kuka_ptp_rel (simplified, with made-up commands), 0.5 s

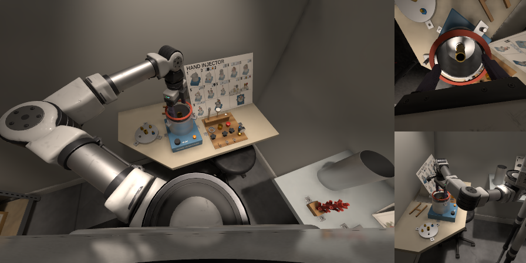R joints -67 102 86 112 77 89 70, 688 79 183, 0 1 -100, 90 -43 0, 89. Torso joints 647. Base. Head -1 55. Camera 242 -1 623, 57 -1 -82, -2 -100 0

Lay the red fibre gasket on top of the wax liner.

PTP_REL {A1 0.01, A2 -0.34, A3 0.47, A4 0.20, A5 0.48, A6 -0.34, A7 -0.12}
GRIP(92.0)
